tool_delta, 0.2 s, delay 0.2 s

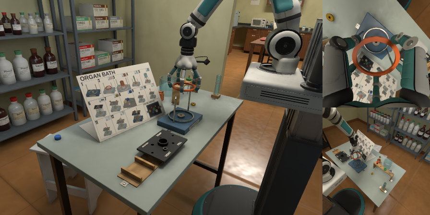R 127 345 991, 0 100 0, -78 0 -63, 115, tips 0 -67 147, 63 -21 146, 38 52 147, -38 52 146, -63 -21 146. Base. Camera 552, 2 43 90, 100 -5 0

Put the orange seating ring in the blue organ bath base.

R498500587500499500485t500506500i486507500m492489500r508489500l514505500 B500500500
